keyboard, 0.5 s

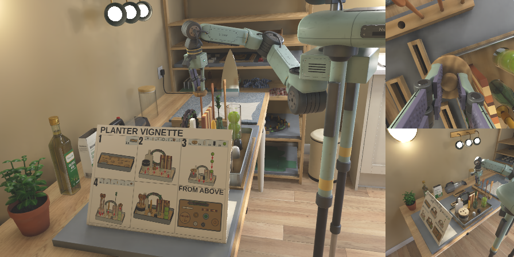R 5 354 1395, 7 99 12, 82 1 -57, 19. Base. Camera 625, -3 37 93, 100 7 0

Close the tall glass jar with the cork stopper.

> d49 s34 q2 x10
